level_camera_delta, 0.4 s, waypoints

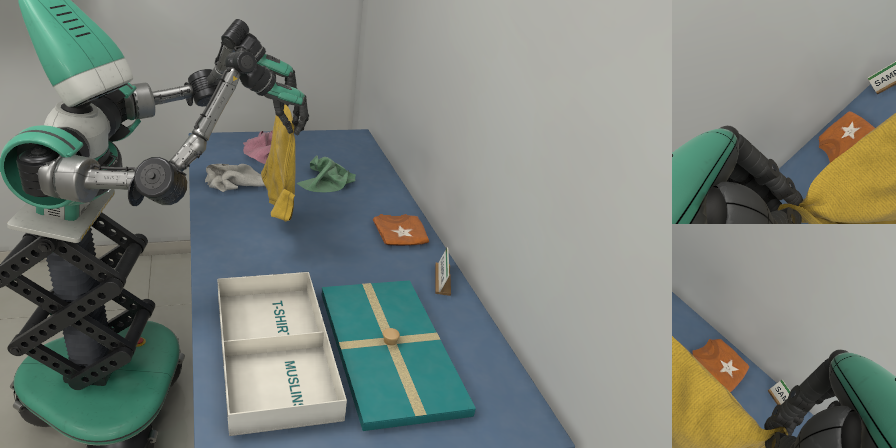R -68 591 1427, 17 99 4, 93 -17 32, 0, tips 14 38 125, 21 50 126, 8 50 126, -12 47 121, -28 49 109. L -107 594 1620, 16 99 3, -99 16 -6, 0, tips 14 -38 124, 21 -53 126, 2 -50 125, -13 -47 121, -28 -49 109. Base. Camera 990, 4 52 85, 100 -7 0

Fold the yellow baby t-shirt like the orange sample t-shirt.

R500500500t507542476i497475487m497488493r500500500 L500500500t507459476i498526487m503511494r500500500l500499500 B500500500
